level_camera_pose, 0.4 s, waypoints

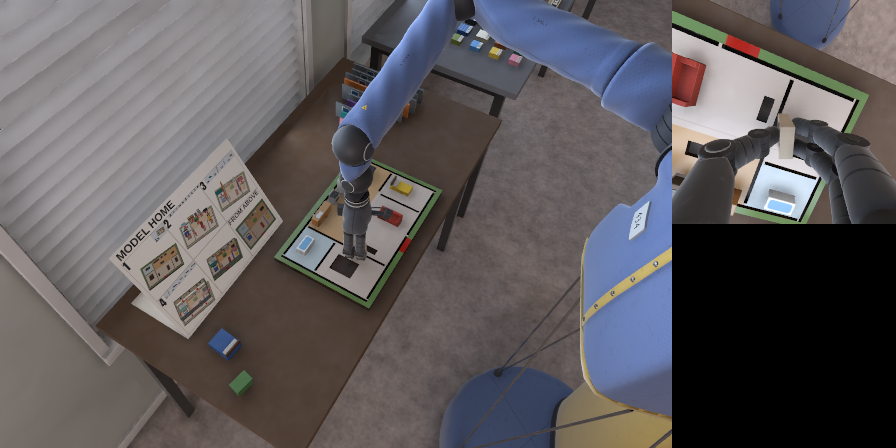R 67 1211 768, 6 100 -7, -23 -5 -97, 11, tips 0 -16 176, 15 17 178, -15 18 177. Base. Camera 1285, 1 82 57, 100 -1 0
R517803442506600493477495403011t500500500i500500500m500500500 B500500500

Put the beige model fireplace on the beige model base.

R524803448505599491450495414000t500527486i500480492m500480492
